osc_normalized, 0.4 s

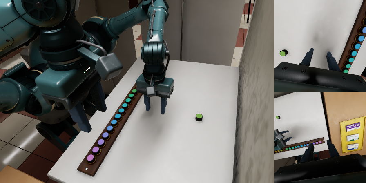R 400 -311 280, 0 0 -100, 0 -100 0, 44. L 423 -59 62, -1 -8 -100, -100 0 1, 44. Base. Camera 607 -492 532, -38 67 -63, 91 40 -12

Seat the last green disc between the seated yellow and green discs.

[0.000, 0.000, 0.000, 0.000, 0.000, 0.000, 0.21, 0.525, 0.188, -0.003, 0.048, 0.012, -0.002, 0.19, 0.000, 0.000, 0.000]
